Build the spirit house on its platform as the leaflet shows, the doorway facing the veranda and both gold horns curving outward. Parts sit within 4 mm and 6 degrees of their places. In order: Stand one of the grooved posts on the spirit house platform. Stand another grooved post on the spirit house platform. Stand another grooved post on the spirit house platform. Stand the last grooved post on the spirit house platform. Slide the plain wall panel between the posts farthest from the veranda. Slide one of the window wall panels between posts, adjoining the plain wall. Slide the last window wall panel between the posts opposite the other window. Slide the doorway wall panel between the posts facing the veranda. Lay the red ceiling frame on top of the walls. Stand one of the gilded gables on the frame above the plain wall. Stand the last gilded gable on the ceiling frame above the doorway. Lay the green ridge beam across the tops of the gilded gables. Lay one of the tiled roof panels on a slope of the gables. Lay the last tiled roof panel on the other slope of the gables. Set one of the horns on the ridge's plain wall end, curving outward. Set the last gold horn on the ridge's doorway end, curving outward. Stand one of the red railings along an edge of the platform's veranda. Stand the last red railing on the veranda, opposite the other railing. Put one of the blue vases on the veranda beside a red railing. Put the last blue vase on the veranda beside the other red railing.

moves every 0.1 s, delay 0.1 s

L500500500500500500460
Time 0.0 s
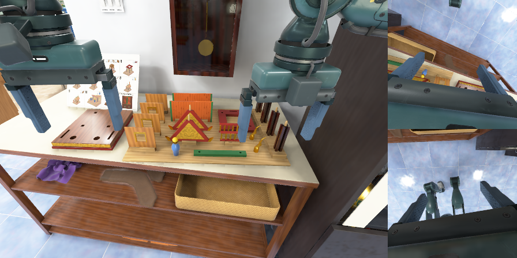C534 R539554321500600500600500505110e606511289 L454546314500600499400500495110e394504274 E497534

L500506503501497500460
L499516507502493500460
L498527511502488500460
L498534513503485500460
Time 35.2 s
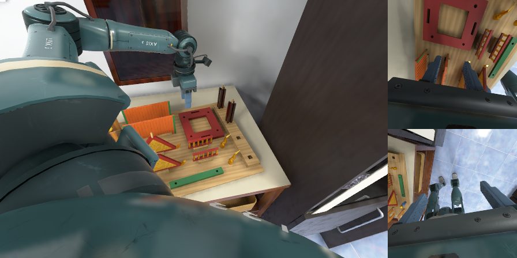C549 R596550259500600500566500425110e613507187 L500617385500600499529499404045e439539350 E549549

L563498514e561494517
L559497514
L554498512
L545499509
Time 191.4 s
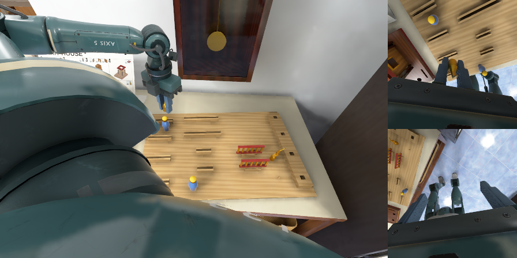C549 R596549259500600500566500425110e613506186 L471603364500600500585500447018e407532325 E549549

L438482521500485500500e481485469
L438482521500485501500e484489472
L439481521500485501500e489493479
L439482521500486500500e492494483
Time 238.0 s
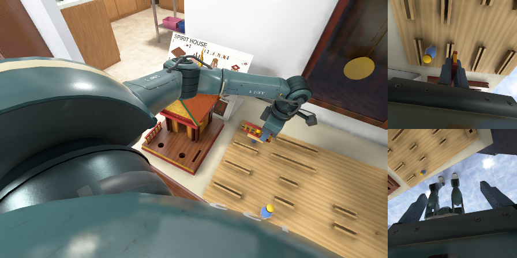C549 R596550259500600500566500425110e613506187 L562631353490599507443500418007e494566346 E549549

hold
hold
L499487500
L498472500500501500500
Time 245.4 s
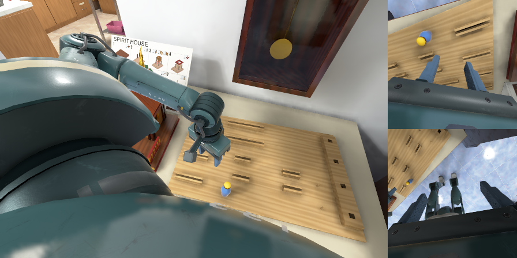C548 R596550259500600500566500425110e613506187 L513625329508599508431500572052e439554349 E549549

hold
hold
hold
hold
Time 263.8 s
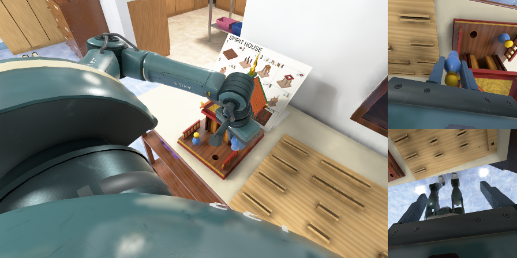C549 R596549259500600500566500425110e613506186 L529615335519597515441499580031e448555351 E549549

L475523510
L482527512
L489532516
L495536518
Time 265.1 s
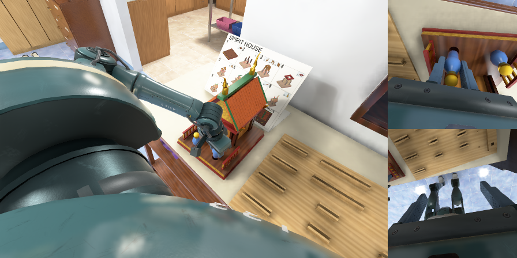C549 R596549259500600500566500425110e613506186 L522643347519597515441499580031e443561348 E549549

L500503501500501499500
L500505501499501499500
L499506501
L499506500
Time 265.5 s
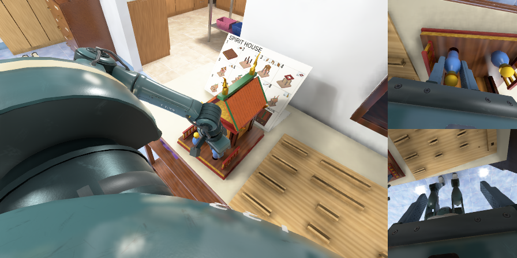C549 R596549259500600500566500425110e613506186 L522644347520597514441501581031e443561348 E549549

L500506500
L501505500
L500505500
L500506500
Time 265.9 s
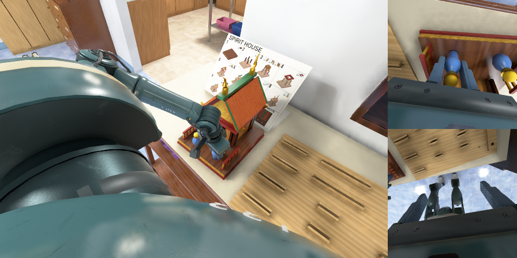C549 R596549259500600500566500425110e613506186 L522647347520597513441501581031e444562348 E549549

L500506500
L500506500
L500506500
L500506500
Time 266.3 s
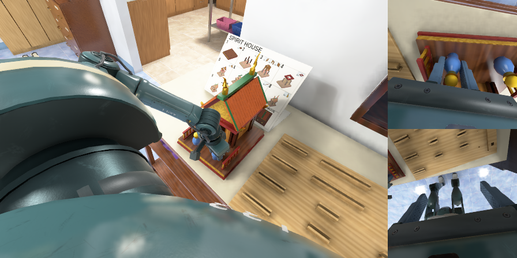C549 R596549259500600500566500425110e613506186 L522650347520597514441501581031e444563348 E549549

L500505500
hold
hold
L500500500500500500515
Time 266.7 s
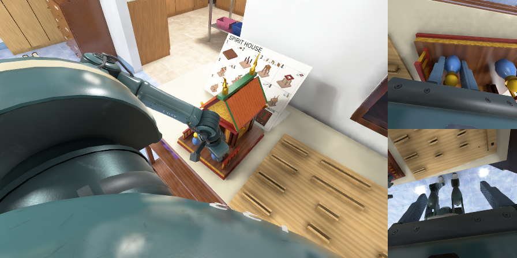C549 R596549259500600500566500425110e613506187 L522651347520597514441501581031e445564348 E549549

hold
hold
hold
hold
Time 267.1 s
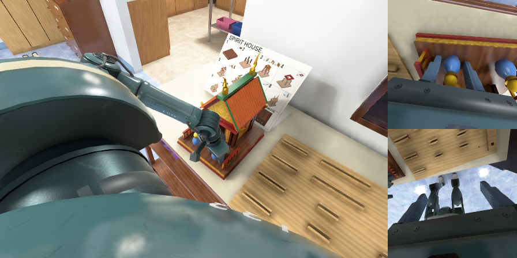C549 R596549259500600500566500425110e613506186 L522651347520597514441501581046e445564348 E549549

L499494499
L497485498
L495475497
L494470496
L492470496
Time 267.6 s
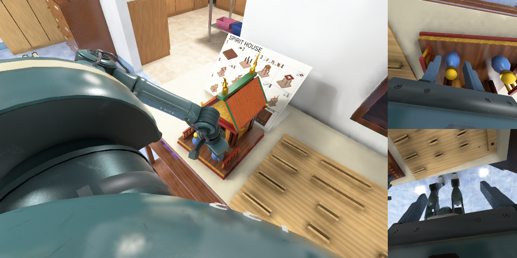C549 R596549259500600500566500425110e613506186 L520643346520597514441501581046e441560348 E549549

L490473497
L485476501
L479478503
L470478505
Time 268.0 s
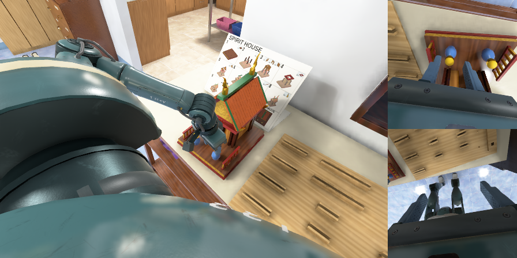C549 R596550259500600500566500425110e613506186 L515632345520597514441500581046e433553346 E549549

L462476508
L458477509
L459479509
L463483509
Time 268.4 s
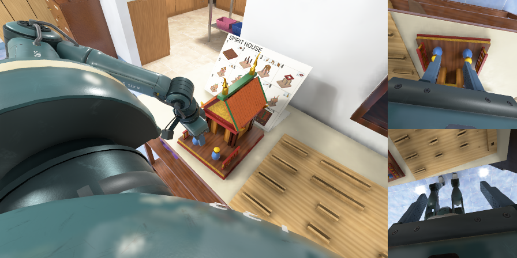C549 R596549259500600500566500425110e613506187 L499623348520597514441501581046e418540337 E549549

L467485508
L473488506
L479491505e485490482
L488495503
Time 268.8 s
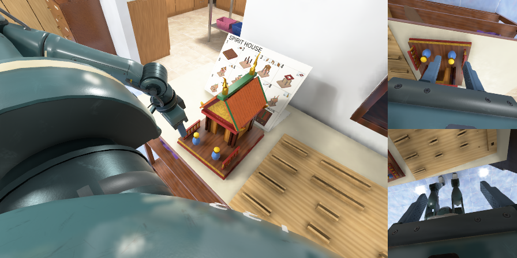C549 R596549259500600500566500425110e613506187 L487617351520597514441501581046e409532328 E549549

L495498502
hold
hold
hold
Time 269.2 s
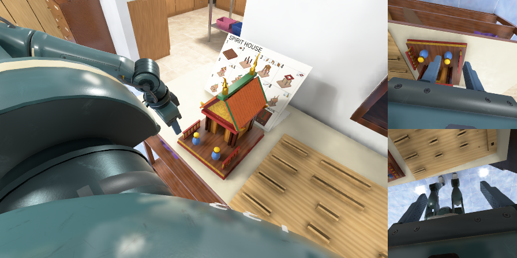C549 R596549259500600500566500425110e613506186 L484616352520597513441501581046e408532326 E549549

hold
hold
hold
hold
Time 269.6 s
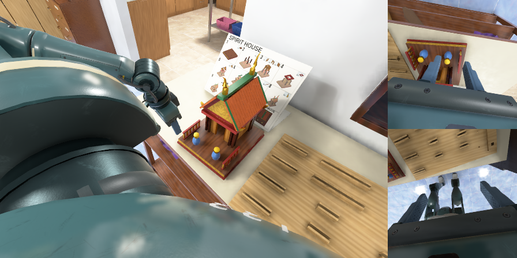C549 R596549259500600500566500425110e613506186 L485616352520597513441501581046e408532327 E549549

hold
hold
hold
hold
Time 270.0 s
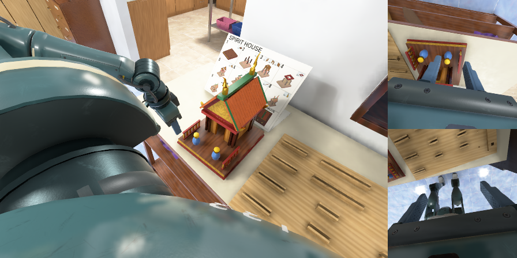C549 R596549259500600500566500425110e613506186 L485616352520597513441501581046e408532327 E549549

done
